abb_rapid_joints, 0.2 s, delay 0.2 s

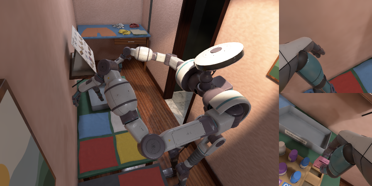R joints -19 69 48 84 90 -62 -27, 494 -825 165, 0 2 -100, 100 6 0, 15, tips 22 38 153, 30 73 155, 5 74 154. L joints 101 9 -53 89 41 -108 56, 784 -102 446, 0 0 -100, -100 0 0, 119, tips 22 14 152, 30 -130 154, 6 -130 154. Torso joints 496. Base. Camera 758 682 1110, -26 -74 -62, -96 28 7
T_ROB_R: MoveAbsJ [-18.6,69.3,48.3,84.5,90.4,-62.3,-27.4], vmax, fine, tool0;
T_ROB_R: g_MoveTo 15.0;
T_ROB_R: Set_thumb [21.7,37.8,153.5];
T_ROB_R: Set_index [29.8,72.6,155.1];
T_ROB_R: Set_middle [5.4,73.8,154.4];
T_ROB_L: MoveAbsJ [100.8,9.3,-52.7,89.4,40.5,-108.0,55.7], vmax, fine, tool0;
T_ROB_L: g_MoveTo 119.0;
T_ROB_L: Set_thumb [21.6,13.5,151.9];
T_ROB_L: Set_index [29.9,-129.7,153.6];
T_ROB_L: Set_middle [5.8,-130.2,154.5];
Set_torso [496.1];
Set_base [0.0,0.0,0.0];

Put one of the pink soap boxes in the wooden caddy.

T_ROB_R: MoveAbsJ [-16.5,69.0,41.1,81.5,89.6,-55.7,-27.1], vmax, fine, tool0;
T_ROB_R: g_MoveTo 0.0;
T_ROB_R: Set_thumb [24.2,52.9,149.4];
T_ROB_R: Set_index [29.8,62.0,151.8];
T_ROB_R: Set_middle [5.7,69.3,152.6];
